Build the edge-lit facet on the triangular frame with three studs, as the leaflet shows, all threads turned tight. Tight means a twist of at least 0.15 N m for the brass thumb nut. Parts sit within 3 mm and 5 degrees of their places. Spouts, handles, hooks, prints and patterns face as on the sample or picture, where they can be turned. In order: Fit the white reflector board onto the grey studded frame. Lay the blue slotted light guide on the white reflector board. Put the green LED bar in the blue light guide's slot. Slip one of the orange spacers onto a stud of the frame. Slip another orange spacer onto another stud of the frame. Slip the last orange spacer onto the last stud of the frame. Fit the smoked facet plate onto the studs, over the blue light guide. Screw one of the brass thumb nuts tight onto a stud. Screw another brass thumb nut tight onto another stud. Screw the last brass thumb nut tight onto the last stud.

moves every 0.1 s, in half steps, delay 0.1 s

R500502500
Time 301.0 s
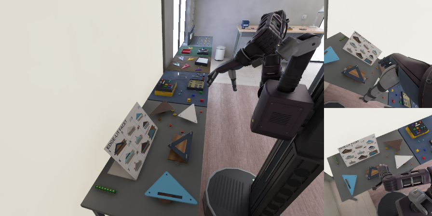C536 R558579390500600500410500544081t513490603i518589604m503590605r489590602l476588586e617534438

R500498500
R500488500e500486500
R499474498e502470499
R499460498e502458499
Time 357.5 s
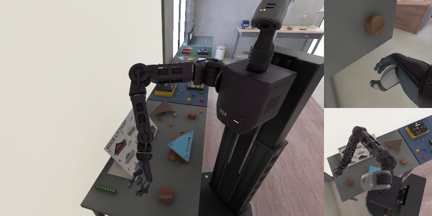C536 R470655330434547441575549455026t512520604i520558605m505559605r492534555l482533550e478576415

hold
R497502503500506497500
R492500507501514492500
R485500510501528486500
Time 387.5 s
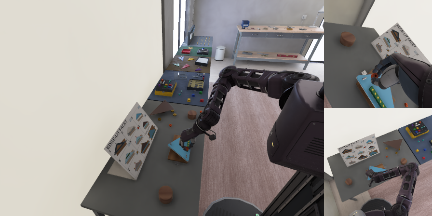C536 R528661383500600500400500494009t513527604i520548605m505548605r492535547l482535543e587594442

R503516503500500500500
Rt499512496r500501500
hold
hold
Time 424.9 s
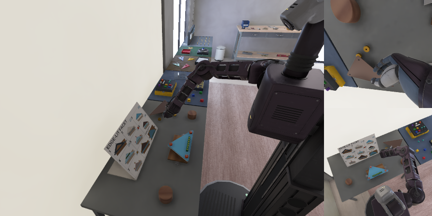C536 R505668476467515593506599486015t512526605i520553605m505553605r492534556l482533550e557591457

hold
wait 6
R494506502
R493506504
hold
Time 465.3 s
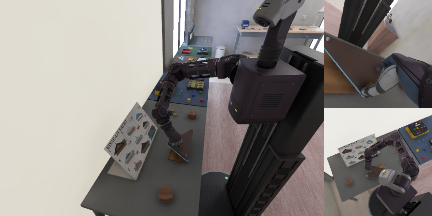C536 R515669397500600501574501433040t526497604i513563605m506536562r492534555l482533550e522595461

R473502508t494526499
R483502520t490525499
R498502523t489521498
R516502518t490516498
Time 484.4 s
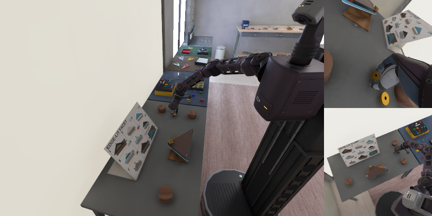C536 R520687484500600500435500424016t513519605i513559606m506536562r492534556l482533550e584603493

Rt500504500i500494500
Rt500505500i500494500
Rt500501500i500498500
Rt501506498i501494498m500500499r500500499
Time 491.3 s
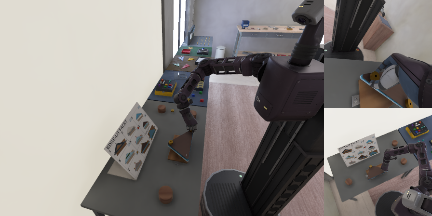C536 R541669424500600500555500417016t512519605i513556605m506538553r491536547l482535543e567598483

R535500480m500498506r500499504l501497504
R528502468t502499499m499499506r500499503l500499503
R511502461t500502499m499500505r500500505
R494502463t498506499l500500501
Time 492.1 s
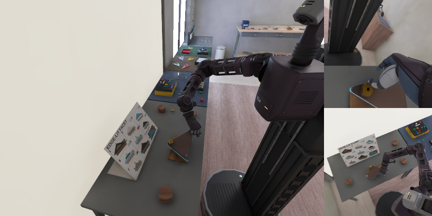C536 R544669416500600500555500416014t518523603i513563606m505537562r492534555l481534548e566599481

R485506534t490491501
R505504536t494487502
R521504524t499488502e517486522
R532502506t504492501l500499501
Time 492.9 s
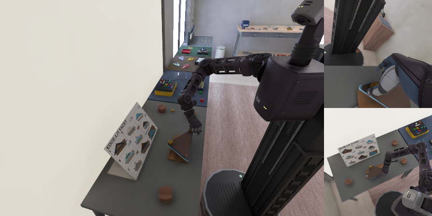C536 R547669420500600501555500417036t512501605i513563606m505537562r492534555l482533550e568598484

R481502472t499517500
R467500484t494518499
R462502502t487515499
R465502517t483508499
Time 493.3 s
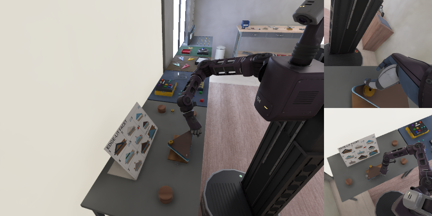C536 R544669417501600501555500416017t527521603i513563606m505537562r492534555l482533550e565599481

R479502531t485496500
R499504535t489489501
R518504527t495484503
R530504513t500481504
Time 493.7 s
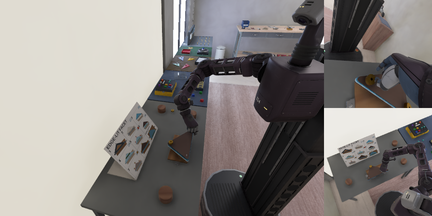C536 R541669421500600500555500417007t503530600i513563606m505537562r492534555l482533550e566599482

R536506495t508482504
R531508481t514486504e498492501
R518508471t520494503e488498489
R502508469t524502504
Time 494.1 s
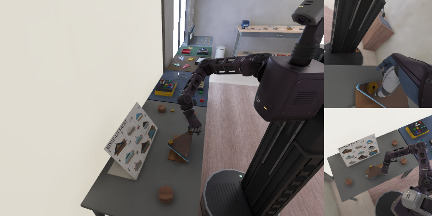C536 R546669419499600500556501417033t494504601i513563606m505537562r492534555l482533550e568598484

R487510479t525509503
R481510493t525513502
R478506511t522515500
R483504526t517514499
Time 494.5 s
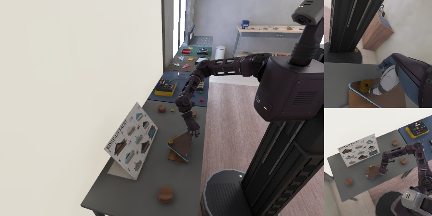C536 R542669416499600500556501417030t511507605i513563606m505537562r492534555l482533550e565599480

R498504534t514511498
R512506535t512506499
R530504525
R536502505t507507499
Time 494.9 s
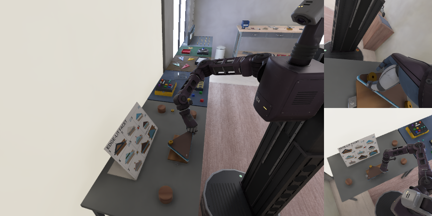C536 R541670422500600500556500417022t522515604i513563606m505537562r492534555l482533550e566599482

R532500485t496502500
R523502475t490497501
R513502478t489496501
R505502490
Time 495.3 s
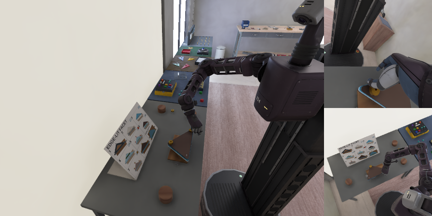C536 R547670420500600500555500417019t518519604i513563606m505537562r492534555l482533550e569599484

Rt494498500
Rt494498500
Rt494498500
R495502491t494498500
R489502478t493498500
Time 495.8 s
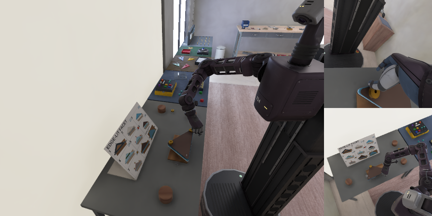C536 R548670419500600500555500417020t516517605i513563606m505537562r492534555l482533550e569599484

R479502473e479496482
R469502482t491497500
R464502502
R467504520t495494500
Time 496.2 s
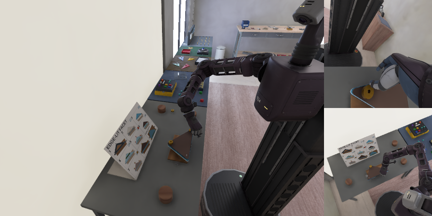C536 R545669416500600500555500417018t512519604i513563606m505537562r492534555l482533550e565599481

R482504531t498493500
R501502531t503499500
R517500522t505501500
R528500510t505502500
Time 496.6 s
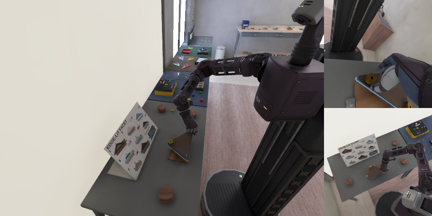C536 R541670421500600500555500417024t508514604i513563606m505537562r492534555l482533550e566599482

R533502495t504503500
R530502479t504505500
R521502466t504508500
R504502459t501510500
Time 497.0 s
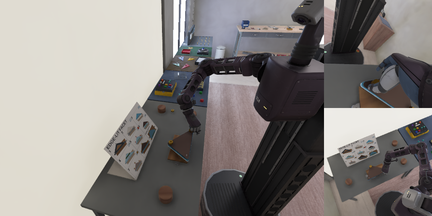C536 R546670422500600500555500417028t514510605i513563606m505537562r492534555l482533550e569599484

R487502467t497510499
R470502481t494506499e479494482
R466502501t494502499
R468502518t494497500
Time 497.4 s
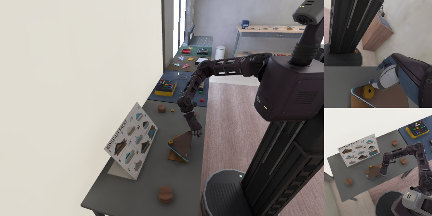C536 R545670416500600500555500417015t517522604i513563606m505537562r492534555l482533550e565600481

R481502530t495494501
R498504534t498490501
R515504529t501489502
R530504516t505491501
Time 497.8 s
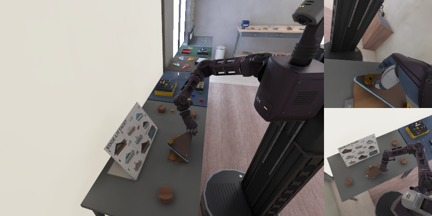C536 R540670420500600500555500417015t507522603i513563606m505537562r492534555l482533550e566599481

R536502498t507495501
R533502480t507500501
R521502466t506504500
R505502461t503508500
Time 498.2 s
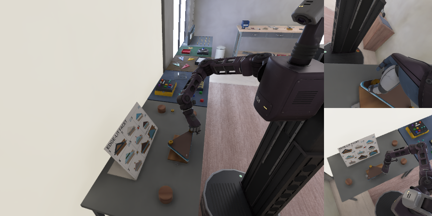C536 R546670422500600500555500417030t512507605i513563606m505537562r492534555l482533550e569599484

R487502467t499511500
R472502480t495511499
R464502495t492510499
R464502513t489503500
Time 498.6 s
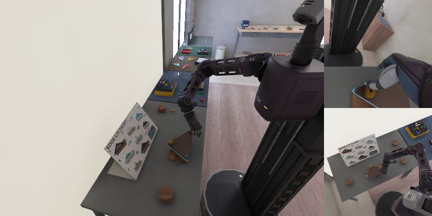C536 R545670417501600501555500416020t525517604i513563606m505537562r492534555l482533550e566600481

R477504528t489495501
R495504536t489489502e514488519
R513506533t494485503e517486522
R528504520t499483503
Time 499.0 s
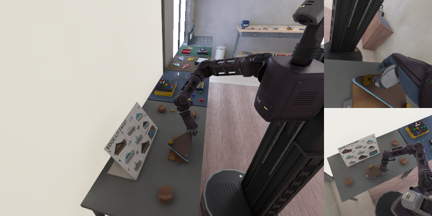C536 R540670420500600500555500417008t508529602i513563606m505537562r492534555l482533550e566599481

R533504511t506487502
R529502509t510494501
R507502508t511500501
R471504504t507503500
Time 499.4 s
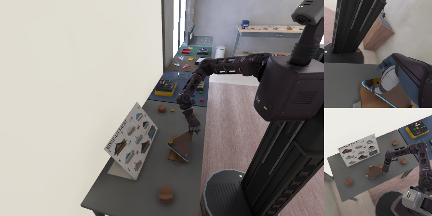C536 R545670424500600500555500417028t508510605i513563606m505537562r492534555l482533550e569598485

R460504500t502505500
R475502498t500505500
Rt499504500
hold
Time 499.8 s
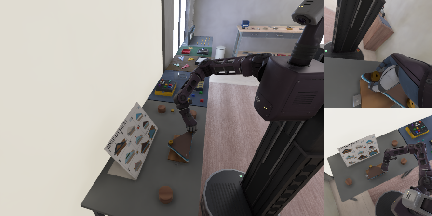C536 R540670424500600500555500417024t513514605i513563606m505537562r492534555l482533550e567599483

hold
hold
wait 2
Rt500505500i500494500
hold
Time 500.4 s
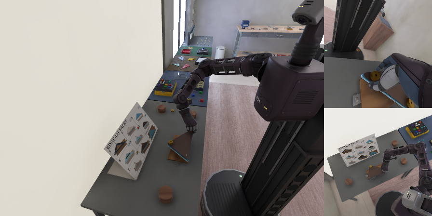C536 R540670424500600500555500417022t513516605i513563606m505537562r492534555l482533550e567599483

Rt500505500i500494500
Rt500505500i500494500
Rt500505500i500494500
Rt500505500i500493500
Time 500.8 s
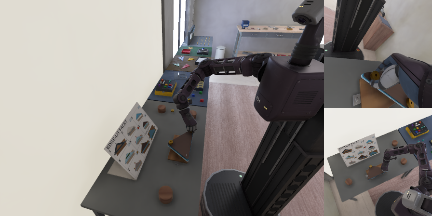C536 R540670424500600500555500417013t513521605i513556606m505537562r492534555l482533550e567599483

Rt500501499i500496499
Rt501513496i502485495m500500499r500500499l500500499
Rt502524491i505475489m500500497r500500497l501500498
Rt504532485i507468483
R499502498500504500500t503531486m500500497l501501498
R499502498500510500500t503531486m500500497r500500498l501500498
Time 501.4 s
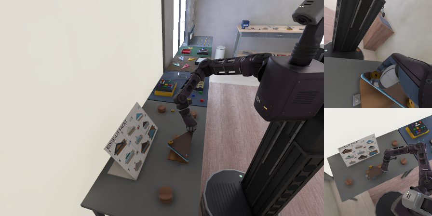C536 R540670424500600500555500417008t513525604i513553606m505537560r492534553l482533548e567599483

R500500500500520500500r500500498l500500498
R500500500501530502500m500500497r500500498l500500498
R499502498501536502500
R499502498500540500500t505531486m500500498r500500498l500500498e523488523
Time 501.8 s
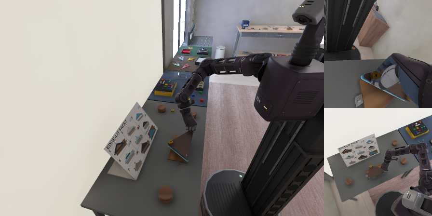C536 R540670424500600501541500409008t511525604i513553606m505537556r492534551l482533546e570599485

R499500498500540500500t506531486m500500498r500500498l500501498
R499500498500540500500
R499502498498540501500
R499502498500542503500m500501498r500501499l500501499
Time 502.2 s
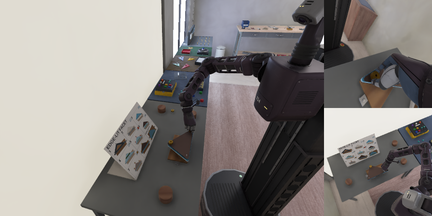C536 R540670424501600500515500401008t510525604i513553605m505537554r492534549l482534544e574598489

R499502498501542502500
R499502498500540500500
R499502498500540500500e512482514
R499502498500540500500t509531486r500501499
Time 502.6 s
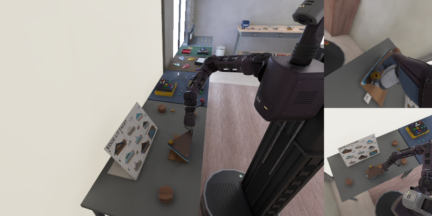C536 R540670424500600500487500401008t509525604i513553605m505538552r492535548l482535543e578596492

R497500500500534500500
R497502500500524500500
R499502498500518500500
R499500498501514502500
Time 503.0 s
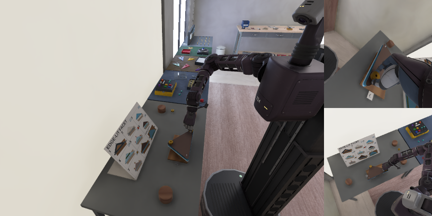C536 R540670424500600500466500406008t509525604i513552605m505538552r492535547l482535543e579595493

R499502498501514502500t510532485i506470484r499501500
R499502498500514500500
R499500498500514500500
R499502498500514500500
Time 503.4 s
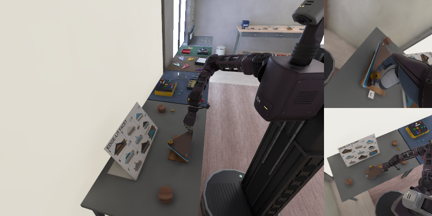C536 R540670424500600500458500409008t509525604i513552605m505538552r491536547l482535543e581596494

R499502498500514500500t512532485
R500502500500514500500
R500502500502514499500
R499502498502514499500
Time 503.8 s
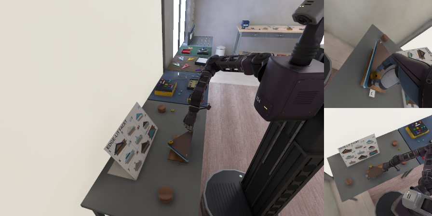C536 R540670424500600500450500414008t510524604i514552605m505538552r491536547l482535543e583597494

R500502500501514502500
R502502499501514502500
R502502499500514500500
R499502498500514500500
